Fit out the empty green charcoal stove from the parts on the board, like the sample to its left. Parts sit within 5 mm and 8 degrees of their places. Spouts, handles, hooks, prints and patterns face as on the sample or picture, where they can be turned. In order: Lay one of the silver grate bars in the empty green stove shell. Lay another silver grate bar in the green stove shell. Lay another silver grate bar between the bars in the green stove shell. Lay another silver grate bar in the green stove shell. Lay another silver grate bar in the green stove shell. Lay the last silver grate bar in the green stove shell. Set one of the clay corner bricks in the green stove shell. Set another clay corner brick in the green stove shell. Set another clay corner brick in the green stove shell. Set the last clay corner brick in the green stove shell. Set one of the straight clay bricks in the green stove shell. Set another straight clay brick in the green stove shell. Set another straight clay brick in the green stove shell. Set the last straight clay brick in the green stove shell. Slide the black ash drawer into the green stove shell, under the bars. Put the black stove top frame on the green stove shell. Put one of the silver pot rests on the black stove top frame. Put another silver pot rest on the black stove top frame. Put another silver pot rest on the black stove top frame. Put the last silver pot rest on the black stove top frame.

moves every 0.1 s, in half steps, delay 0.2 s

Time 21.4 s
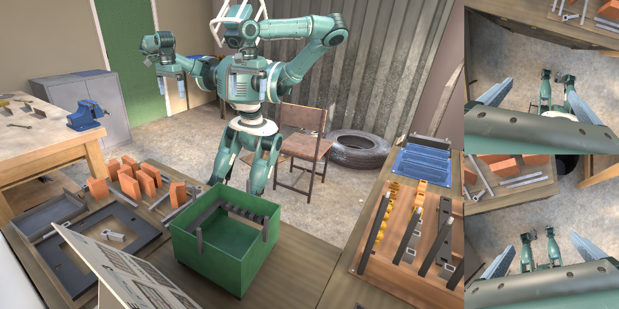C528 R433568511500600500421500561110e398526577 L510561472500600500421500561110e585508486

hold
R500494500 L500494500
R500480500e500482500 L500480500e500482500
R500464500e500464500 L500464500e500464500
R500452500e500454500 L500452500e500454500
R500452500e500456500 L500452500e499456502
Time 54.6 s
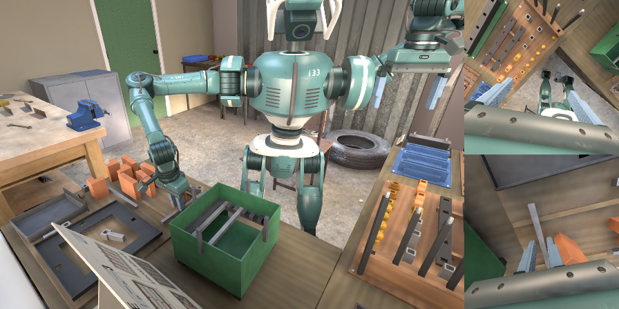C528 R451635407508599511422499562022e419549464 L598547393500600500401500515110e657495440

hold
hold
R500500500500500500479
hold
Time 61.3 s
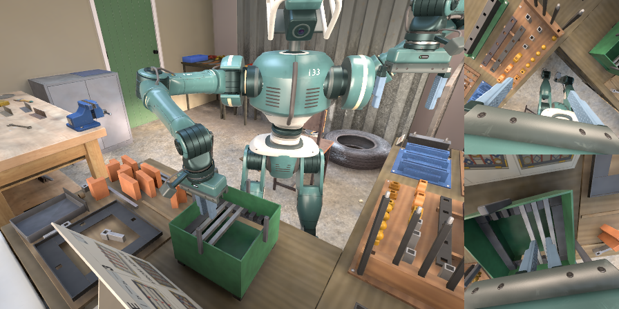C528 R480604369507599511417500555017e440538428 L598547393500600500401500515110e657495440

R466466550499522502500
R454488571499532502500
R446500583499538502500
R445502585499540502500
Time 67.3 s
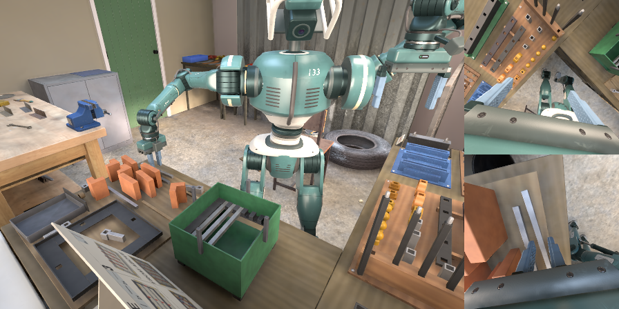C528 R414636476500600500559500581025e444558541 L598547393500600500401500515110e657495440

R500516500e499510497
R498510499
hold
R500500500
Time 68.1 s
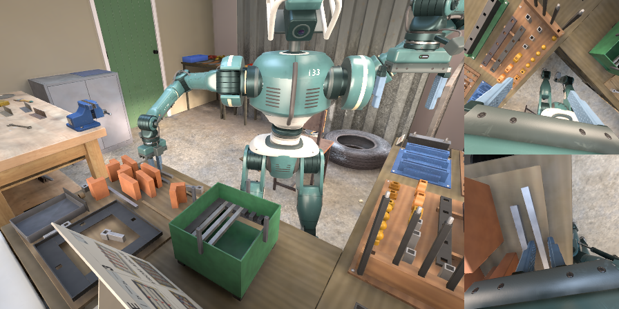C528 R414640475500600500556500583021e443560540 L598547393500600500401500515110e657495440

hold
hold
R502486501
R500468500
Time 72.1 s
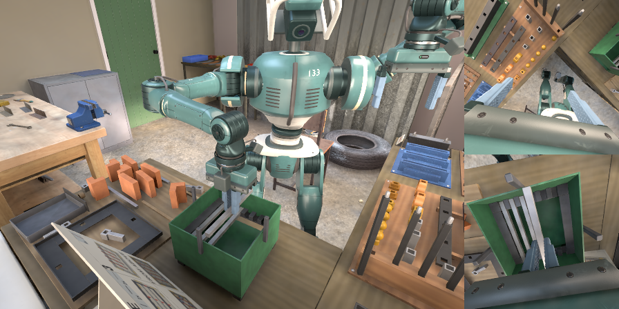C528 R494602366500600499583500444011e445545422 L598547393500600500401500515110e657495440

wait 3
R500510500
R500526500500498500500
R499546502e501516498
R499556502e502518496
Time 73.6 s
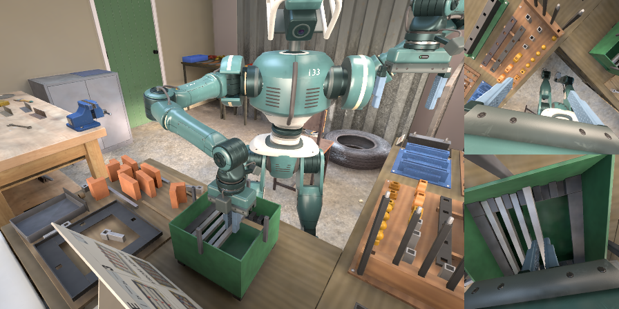C528 R494618366500600500584500445011e445551422 L598547393500600500401500515110e657495440

hold
R500506500
R500514500501502498500
R499520502
R500518500
R500514500
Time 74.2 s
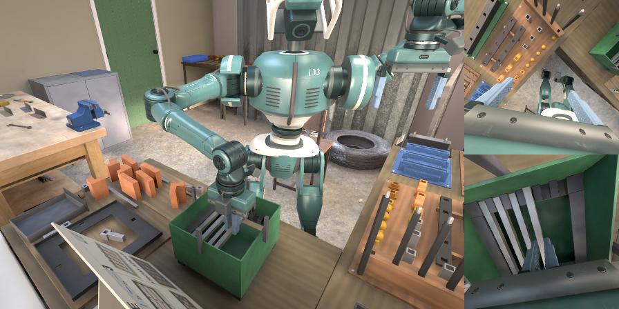C528 R494619366500600500583500445011e445552422 L598547393500600500401500515110e657495440

R500510500500500500510
R500504500500500500506
hold
hold
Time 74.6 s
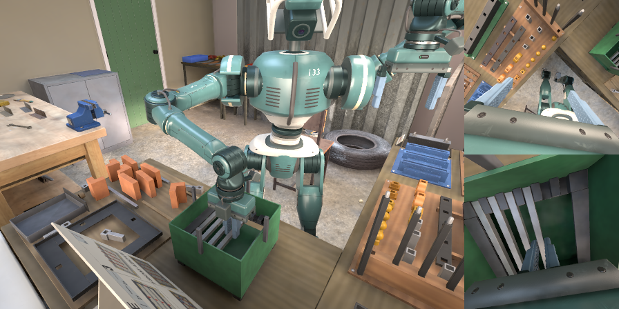C528 R494623366500600500583500444013e445554422 L598547393500600500401500515110e657495440

hold
hold
hold
hold
hold
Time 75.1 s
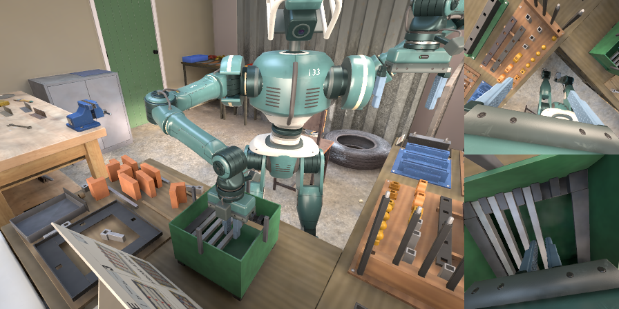C528 R494623366500600500583500444017e445554422 L598547393500600500401500515110e657495440

R500486500
R500466500
R500434500
R500410500
R500396500
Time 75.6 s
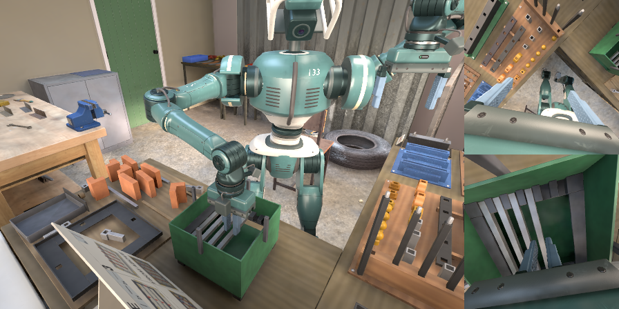C528 R494618366500600500583500444017e445552422 L598547393500600500401500515110e657495440

R497394501500498500500
R488412512500494500500
R476438526499488502506
R457468552499478502500
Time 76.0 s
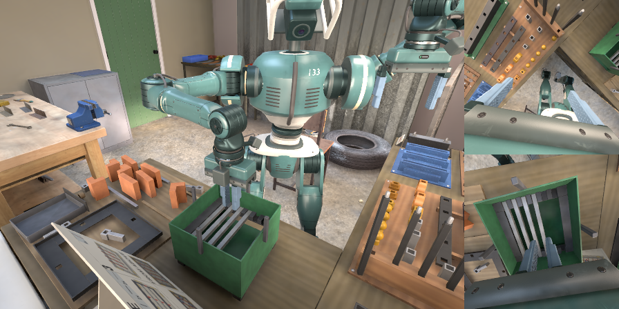C528 R494596367501600499584499445017e444544423 L598547393500600500401500515110e657495440

R440488573499470502500
R427498585497466501500e427500589
R426500586497464501500
R426502588497464501500
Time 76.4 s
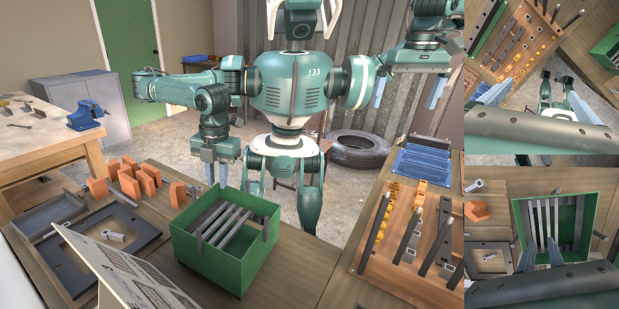C528 R484590379499600498592500460023e435541433 L598547393500600500401500515110e657495440

R426502586497464501500
R426506586497464501500
R428512587499464502500
R428520587497464501500
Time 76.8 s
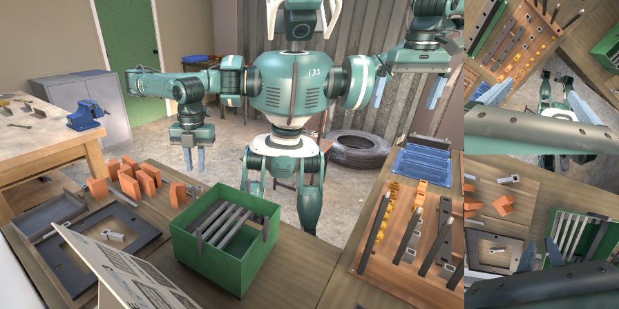C528 R468590397500600495599500486023e422542455 L598547393500600500401500515110e657495440

R428524583497464501500
R428528583498464499500
R429528586498464499500
R429528586498464499500
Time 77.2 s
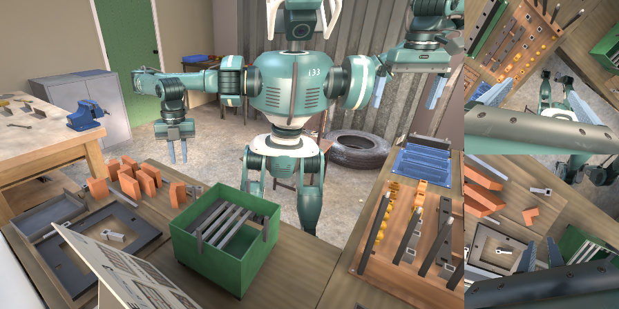C528 R453595415501600493599500512023e416547481 L598547393500600500401500515110e657495440

R430528584497464501500e536522622
R429528586497464501500
R430528584498464499500
R429528586498466499500
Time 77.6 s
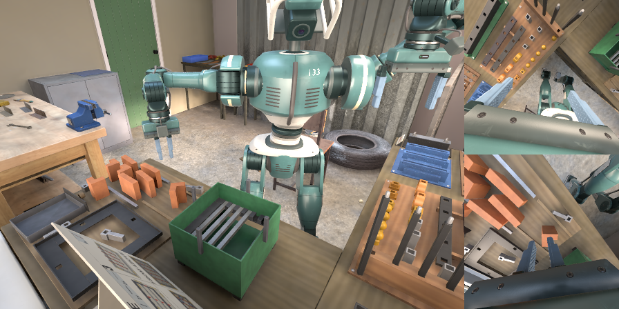C528 R438601434503600491593500538023e421551509 L598547393500600500401500515110e657495440

R431528586498464499500e553512577
R430528584498464499500e549510564
R431528582498464499500e544510551
R437530578498468499500
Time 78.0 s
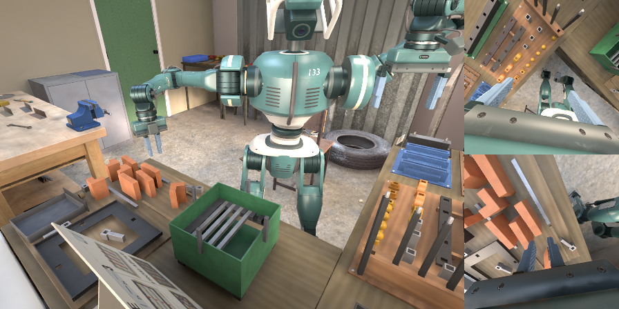C528 R423607452507599491580500560023e432554529 L598547393500600500401500515110e657495440

R447532568498472499500
R462536546500480500500
R480536523500488500500
R491526509
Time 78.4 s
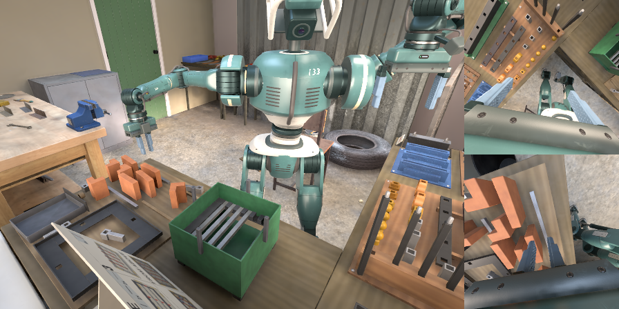C528 R411613466510599491567500575023e440555538 L598547393500600500401500515110e657495440

R496516503
hold
hold
hold
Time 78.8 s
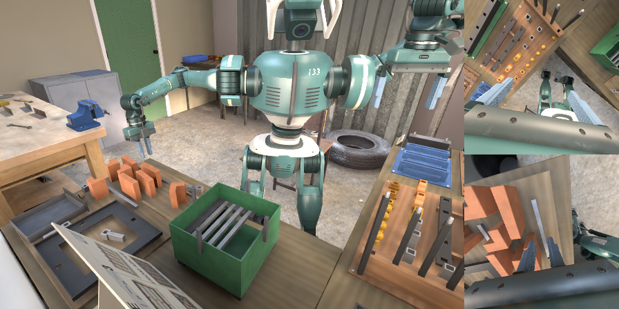C528 R409619470510599492563500578023e441555539 L598547393500600500401500515110e657495440

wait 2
R501510498e499510497
R501524498
R500546500500498500500
R500562500
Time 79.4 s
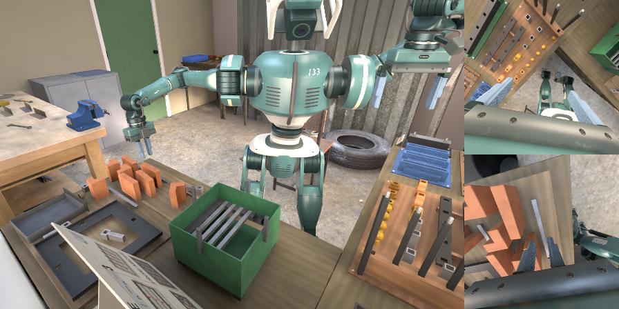C528 R409620469510599492563500578023e441556539 L598547393500600500401500515110e657495440

R500568500e493512492
R500562500e495516493
R500548500
R500534500
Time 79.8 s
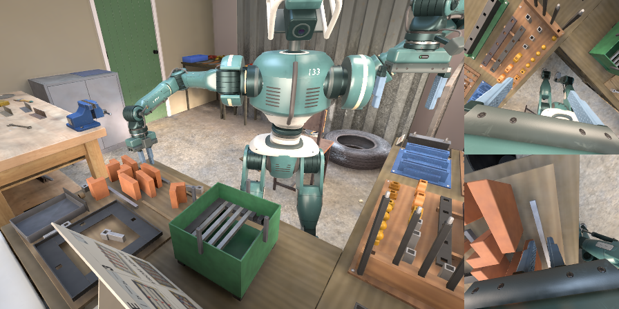C528 R409631469510599492562500579023e439558537 L598547393500600500401500515110e657495440

R500520500
R502510501
hold
hold
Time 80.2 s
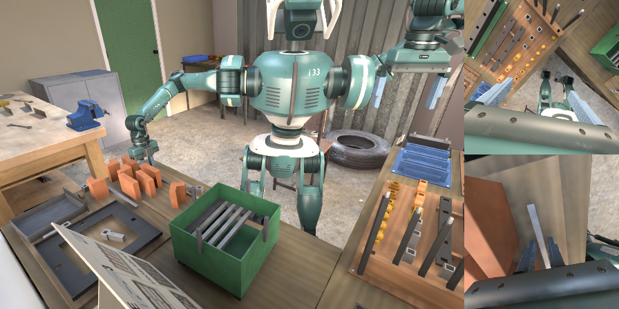C528 R409639469510599492562500579023e438559535 L598547393500600500401500515110e657495440

R500500500500500500477
hold
hold
hold
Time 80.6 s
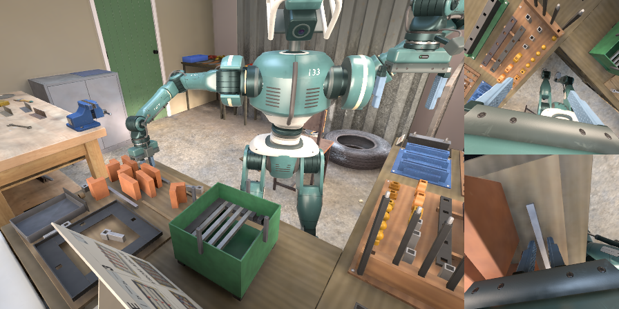C528 R409640469510599492562500579021e438559535 L598547393500600500401500515110e657495440

hold
hold
R500486500
R500466500
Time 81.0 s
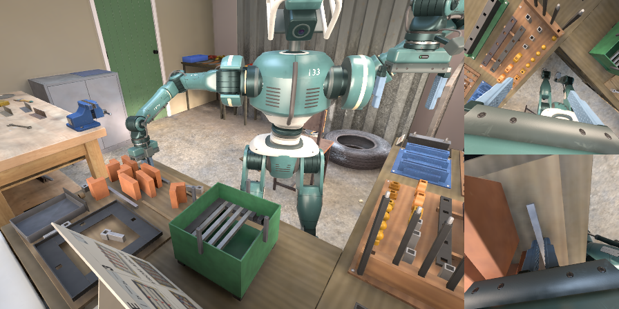C528 R409640469510599492562500579012e438559535 L598547393500600500401500515110e657495440

R500436500e510490512
R500412500e514492516
R503396495501502498500e510490512
R511398487501506498500
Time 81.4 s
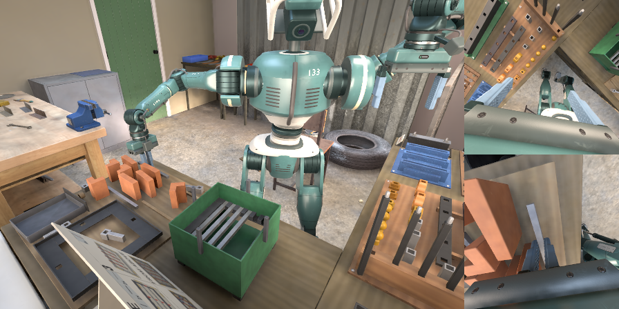C528 R409630469510599492562500579011e439558537 L598547393500600500401500515110e657495440

R530416466500514500500
R551438445500522500500
R564454429498528499500e475500474
R571462423498532499500e468504464
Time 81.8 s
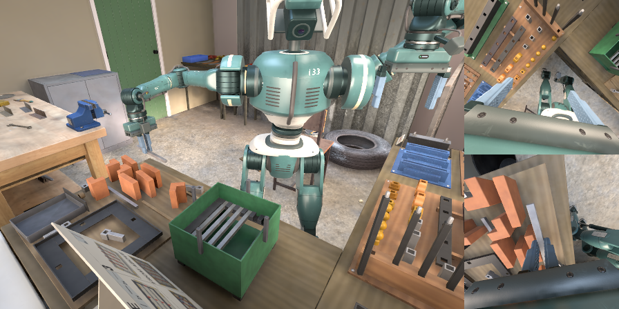C528 R412612466510599491566500575011e440555538 L598547393500600500401500515110e657495440

R572464422498534499500e461500452
R572466422500532500500e453490441
R573466420499532497500e450494429
R572466422499534497500
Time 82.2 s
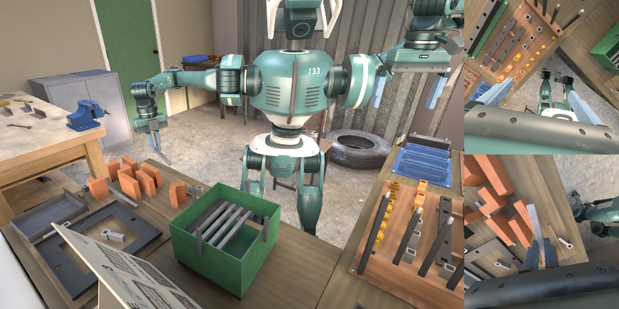C528 R428603448507599489583500556011e433554531 L598547393500600500401500515110e657494440

R572464422498534499500
R574466422500534500500
R574466421500534500500
R573470420498534499500
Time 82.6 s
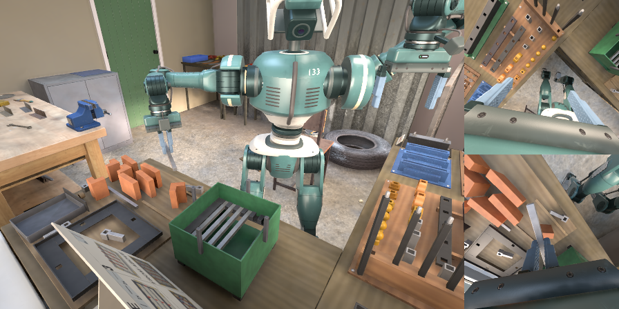C528 R443596432504599487594500535011e423552513 L598547393500600500401500515110e657495440

R573478420498534499500
R574484421498534499500
R575492419498536499500
R575496419498536499500e522478368
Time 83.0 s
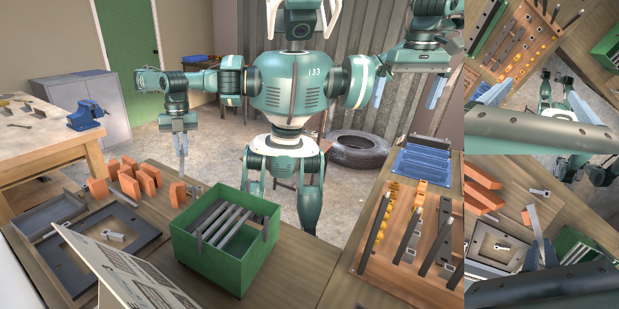C528 R457590417501599487599501514011e416547487 L598547393500600500401500515110e657495440

R575498419500534500500
R576498417498534499500
R575500419498534499500
R575500419498534499500
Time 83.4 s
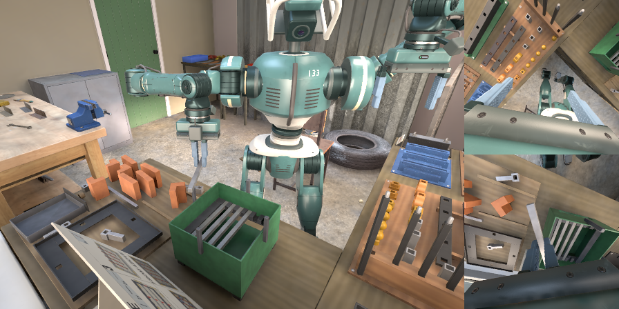C528 R473589399498599487599501489011e420543459 L598547393500600500401500515110e657495440

R575498419500534500500
R574500421500534500500
R570502425497532501500
R561508434497528501500
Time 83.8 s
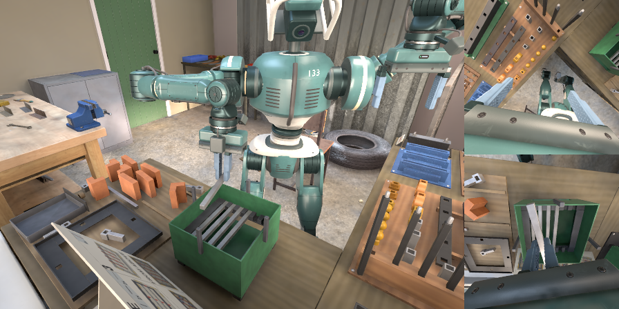C528 R491589380494599488592501462011e433541435 L598547393500600500401500515110e657495440

R543526454498520499500
R524548474498512499500
R508554488
R502544496e502516496
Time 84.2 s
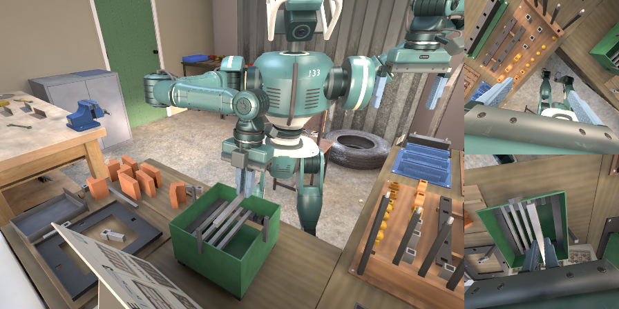C528 R502593368492599489584501446011e447541421 L598547393500600500401500515110e657495440

R499528502e497508501
R499514502e500500500
R499506502
hold
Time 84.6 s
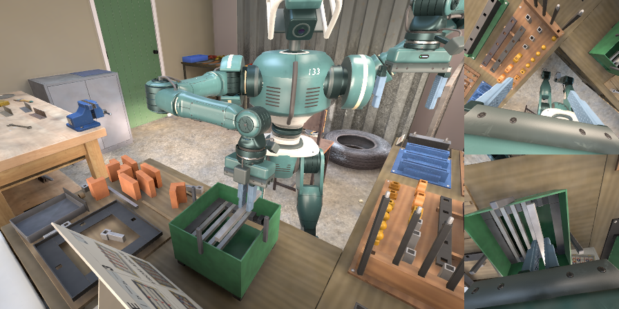C528 R503602367492599488583500445011e448545420 L598547393500600500401500515110e657494440

R500498500
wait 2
R500510500
R502524501
R502544501
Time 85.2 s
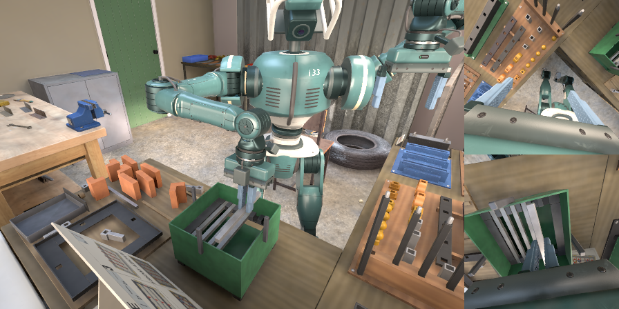C528 R503602367492599488583500445011e448545420 L598547393500600500401500515110e657495440

R500556500
R500554500
R500540500498500499500
R501524503
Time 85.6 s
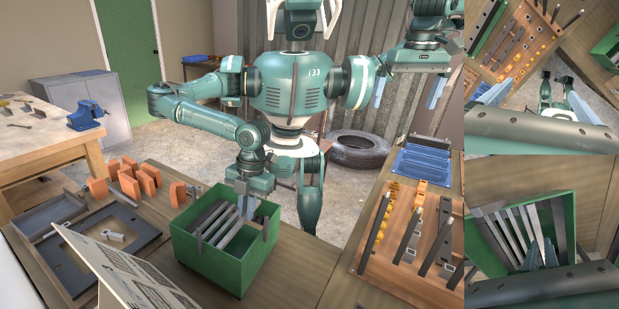C528 R503611367492599488583500445011e448549419 L598547393500600500401500515110e657495440

R499512502
hold
hold
hold
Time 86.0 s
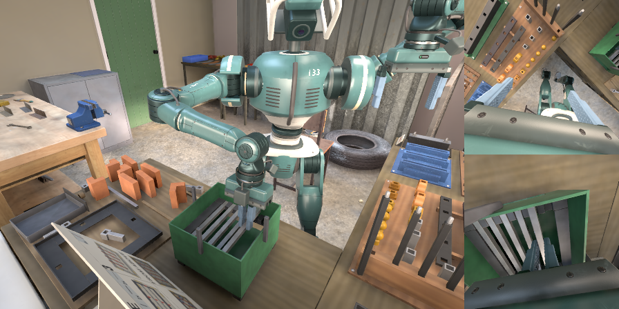C528 R503617367492599488583500445011e448552419 L598547393500600500401500515110e657495440

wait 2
R501506498
R501512498
R500518500500498500500
R500518500
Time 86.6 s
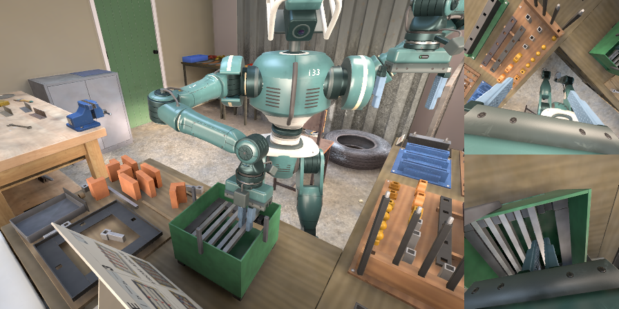C528 R503618367492599488583500445011e448552419 L598547393500600500401500515110e657495440

R500516500
R500510500500500500510
R500504500500500500506
hold
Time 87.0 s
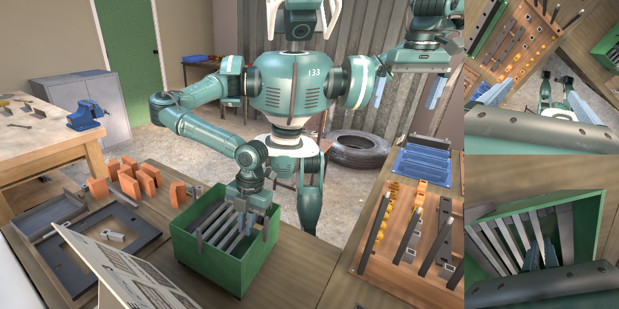C528 R503622367492599488584500445013e449554419 L598547393500600500401500515110e657495440

hold
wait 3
R500486500
R500468500
R500438500
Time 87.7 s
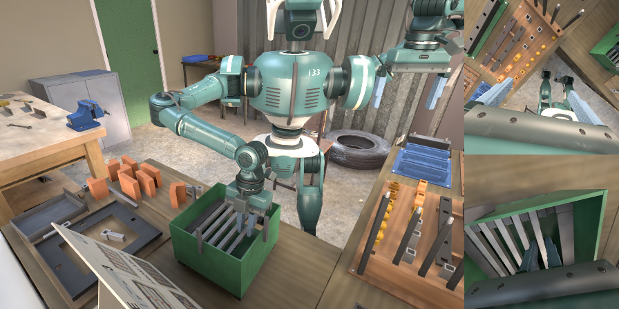C528 R503622367492599488584500445017e449555419 L598547393500600500401500515110e657495440

R500416500
R501402498
R498398499
R491412505500506500500
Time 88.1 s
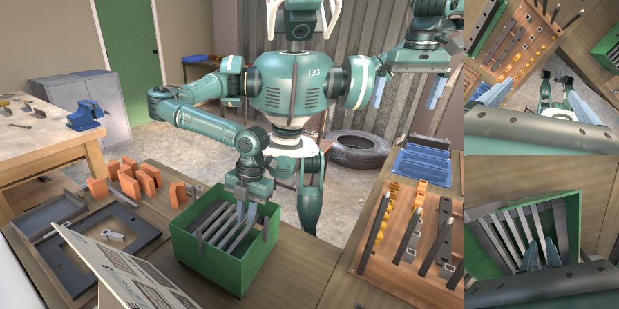C528 R503611367492599488584500445017e448549420 L598547393500600500401500515110e657495440

R479432512500510500500
R458462522503520499500e468476529
R438484532503528499500
R423498540500534500500
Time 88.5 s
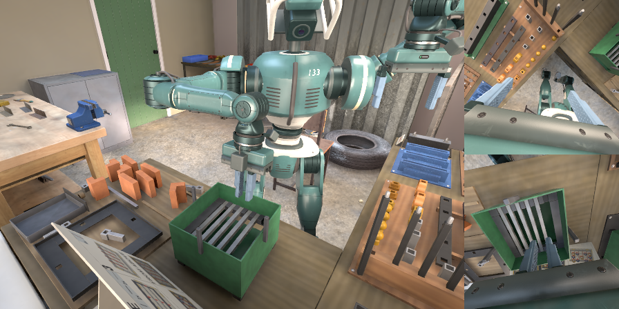C528 R501592368492599488582499442017e446541422 L598547393500600500401500515110e657495440

R418500544499536502500
R417500546500538500500
R417500546502538501500
R417500546502538501500
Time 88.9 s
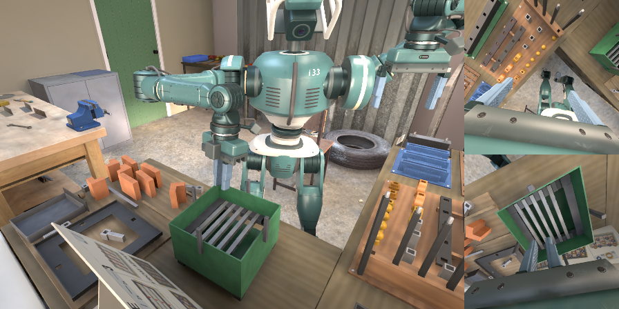C528 R486590376490599490566499425017e436540432 L598547393500600500401500515110e657495440

R417502546502538501500
R417504546500538500500
R418508544500538500500
R418514544502538501500
